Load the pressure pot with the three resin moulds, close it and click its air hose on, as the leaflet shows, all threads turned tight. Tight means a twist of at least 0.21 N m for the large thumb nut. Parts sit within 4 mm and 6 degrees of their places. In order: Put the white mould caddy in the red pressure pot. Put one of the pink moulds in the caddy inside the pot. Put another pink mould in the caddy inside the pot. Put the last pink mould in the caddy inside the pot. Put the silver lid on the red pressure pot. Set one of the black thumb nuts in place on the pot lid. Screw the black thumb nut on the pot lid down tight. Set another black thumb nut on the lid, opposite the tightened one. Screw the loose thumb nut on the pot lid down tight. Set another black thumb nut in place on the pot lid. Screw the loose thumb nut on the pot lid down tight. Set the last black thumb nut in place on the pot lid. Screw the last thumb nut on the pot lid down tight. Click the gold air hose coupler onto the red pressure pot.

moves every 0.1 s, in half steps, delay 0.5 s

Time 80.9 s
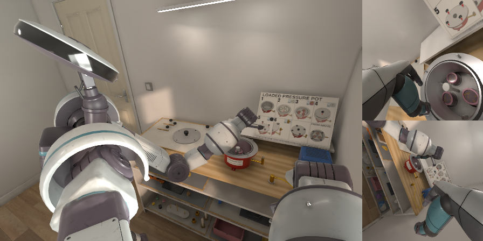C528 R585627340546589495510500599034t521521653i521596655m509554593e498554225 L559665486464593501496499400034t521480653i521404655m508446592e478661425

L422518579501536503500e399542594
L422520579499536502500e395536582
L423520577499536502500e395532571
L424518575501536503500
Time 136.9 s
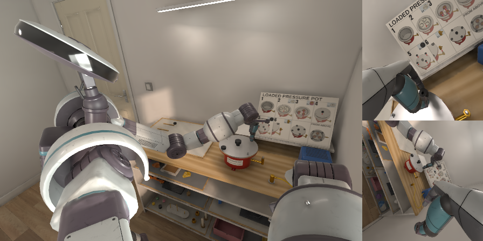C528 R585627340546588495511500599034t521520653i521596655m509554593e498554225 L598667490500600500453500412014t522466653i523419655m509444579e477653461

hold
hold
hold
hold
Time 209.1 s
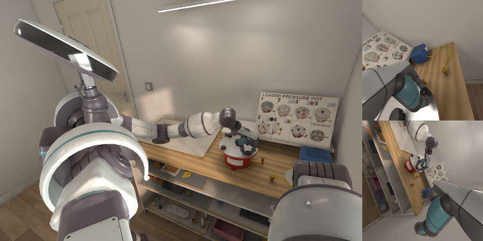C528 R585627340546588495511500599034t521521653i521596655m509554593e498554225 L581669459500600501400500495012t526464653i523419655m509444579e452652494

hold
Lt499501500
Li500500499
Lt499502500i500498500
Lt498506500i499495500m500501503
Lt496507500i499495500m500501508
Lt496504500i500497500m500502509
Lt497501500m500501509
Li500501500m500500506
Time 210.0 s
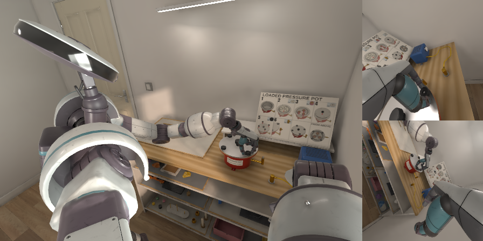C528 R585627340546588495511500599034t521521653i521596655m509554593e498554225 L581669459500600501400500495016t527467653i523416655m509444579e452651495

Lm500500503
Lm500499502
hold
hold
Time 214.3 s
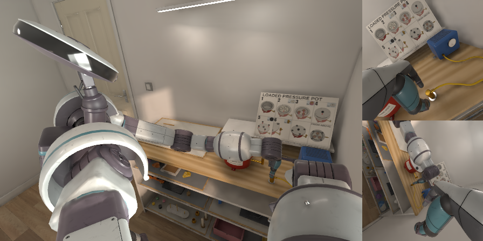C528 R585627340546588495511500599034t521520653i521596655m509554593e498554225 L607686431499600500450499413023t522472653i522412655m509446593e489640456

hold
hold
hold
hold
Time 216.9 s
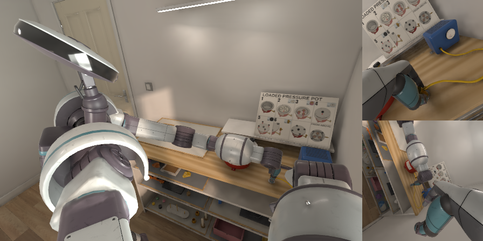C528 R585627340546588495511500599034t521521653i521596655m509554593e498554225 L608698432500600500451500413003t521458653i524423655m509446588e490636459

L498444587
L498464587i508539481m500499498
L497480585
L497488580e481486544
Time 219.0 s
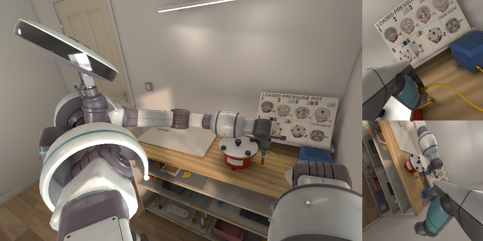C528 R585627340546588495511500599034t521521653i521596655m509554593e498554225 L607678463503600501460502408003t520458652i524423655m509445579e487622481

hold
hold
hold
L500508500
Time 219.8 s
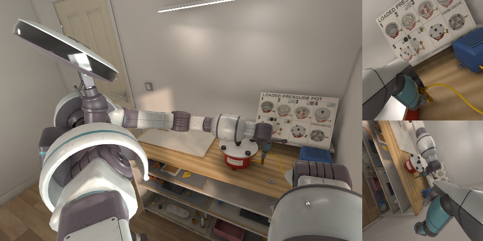C528 R585627340546588495511500599034t521521653i521596655m509554593e498554225 L607681463503600501461503408003t520458653i524423655m509444578e487623480

L499526502
L499530502
L499534502t506462482e499506497
L499532502
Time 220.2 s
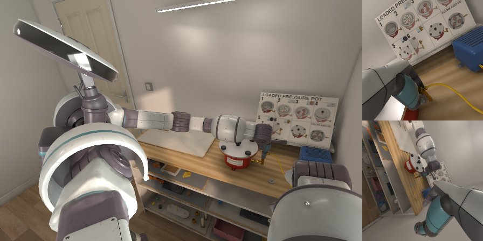C528 R585627340546588495511500599034t521521653i521596655m509554593e498554225 L607682463504600501461503408003t520457652i524423655m509444578e487624480

L499534502
L499536502
hold
hold
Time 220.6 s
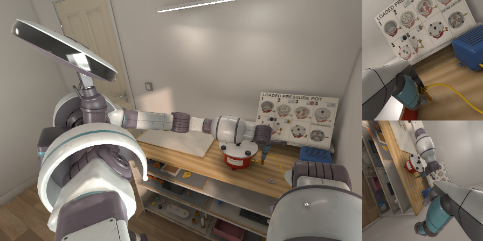C528 R584627340546588495511500599034t521521653i521596655m509554593e498554225 L608684463504600501461503408003t520457652i524423655m509444578e487624479

L499528504
L499522504
L499516502
L499512502
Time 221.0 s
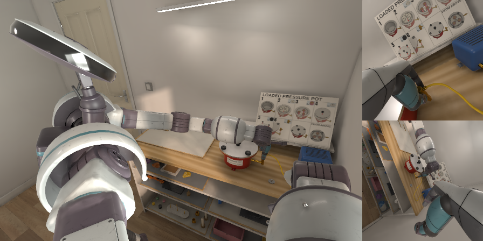C528 R584627340546588495511500599034t521521653i521596655m509554593e498554225 L608684463504600502461503408003t520457652i524423655m509444578e487624479

L499506502
L499502502
L499500502
hold
hold
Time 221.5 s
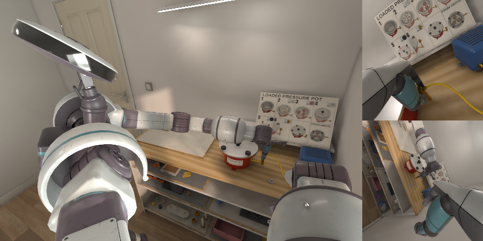C528 R585627340546588495511500599034t521520653i521596655m509554593e498554225 L608684463504600501461503408003t519457652i524423655m509444578e487624479

L497500501
L497498501
hold
hold
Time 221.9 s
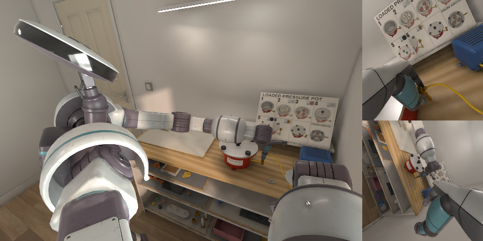C528 R585626340546588495511500599034t521521653i521596655m509554593e498554225 L608684463503600501461503408003t520457652i524423655m509444578e487624479

hold
L498498499
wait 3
Lt503476492i504525491
Lt501496499i501504499
Lt500501500i500499500
hold
Lt500500499
Lt500500499i500500499
Lt500503499i499497499
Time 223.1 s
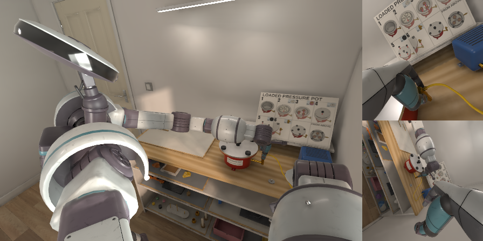C528 R585626340546588495511500599034t521521653i521596655m509554593e498554225 L608684463503600501461503408004t520458652i523423655m509444578e487624479

Lt501510500i499493499m500501506
Lt501514501i498488500m500501507
L500502500t501512501m500500507
Lt501507501i499495500m500500508
Lm500500507
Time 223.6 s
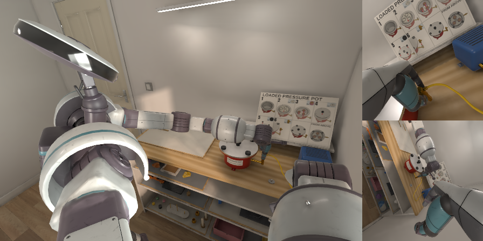C528 R585627340546588495511500599034t521521653i521596655m509554593e498554225 L607683463503600501461503408008t520460652i523420654m509444578e487624480

L500494500i500501500m500501506
L500478500m500500502
L500456500m500500501
L500432500
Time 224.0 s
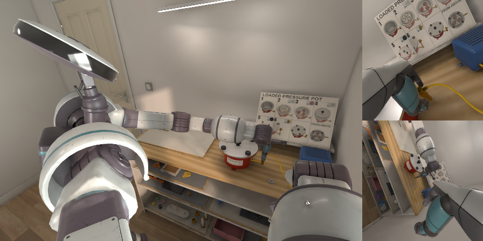C528 R585627340546588495511500599034t521521653i521596655m509554593e498554225 L607683463503600501461503408026t521473652i522409654m509445585e487624480

L498416493501500503500e513460510
L493408478503498510500e525450497
L489416457506500517500m500500501e535448475
L484432436509500527500
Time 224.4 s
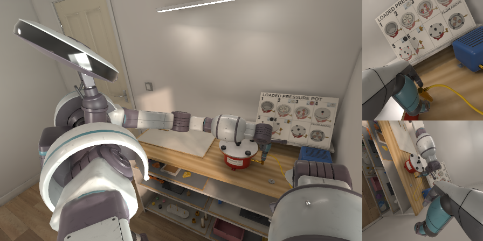C528 R585627340546588495510500599034t521521653i521596655m509554593e498554225 L607679463503600501461503408027t521475653i522409654m509446592e487622480

L482448420511500532500
L476462411512500535500e554448422
L478466414512500535500e552432426
L479468421513500533500e549422424
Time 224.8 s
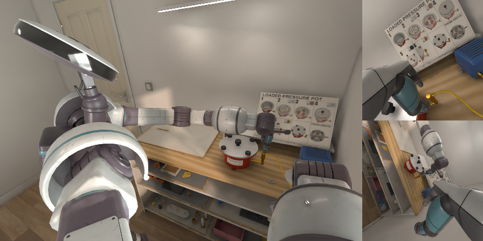C528 R585627341546588495511500599034t521521653i521596655m509554593e498554225 L606662459498600503461502408027t521475653i522409654m509446592e491614480

L479474432510498530500e541430428
L486478447507498522500e527442442
L491486467505500515500e518456460
Le508476479
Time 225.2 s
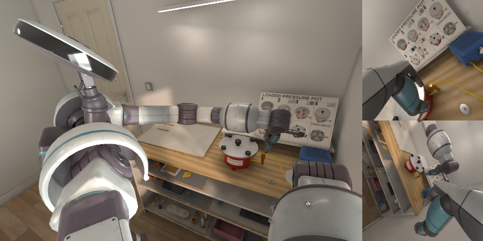C528 R585627340546588495511500599034t521521653i521596655m509554593e498554225 L601653444477597511461501408027t521475653i522409654m509446593e501603467

L499500497
hold
hold
hold
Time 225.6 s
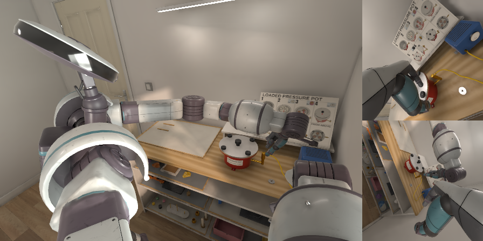C528 R585627340546588495511500599034t521521653i521596655m509554593e498554225 L597649433463591516461500408027t521475653i522409654m509446593e506593457

hold
hold
hold
L500500500
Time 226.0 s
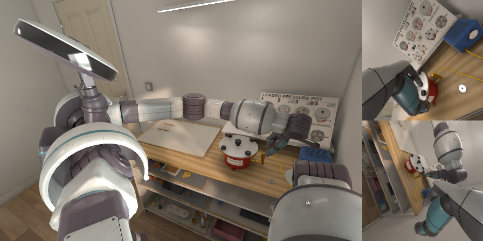C528 R585627341546588495511500599034t521521653i521596655m509554593e498554225 L597649433461590517461500408027t521475653i522409654m509446593e507590454

hold
hold
hold
hold
hold
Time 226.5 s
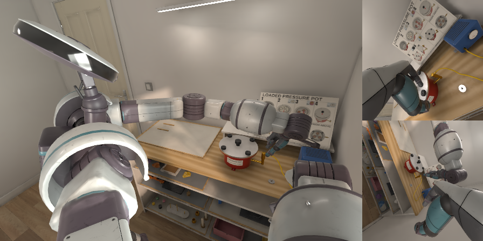C528 R585627340546588495511500599034t521521653i521596655m509554593e498554225 L597649432461590517461500408027t521475653i522409654m509446593e507590454

hold
hold
hold
hold
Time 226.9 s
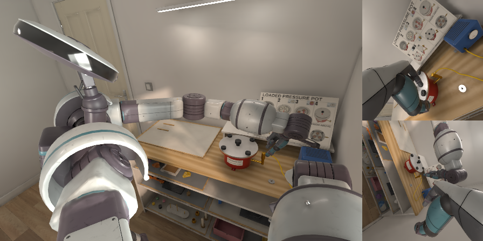C528 R585627340546588495511500599034t521521653i521596655m509554593e498554225 L597649432461590517461500408027t521475653i522409654m509446593e507590454

done
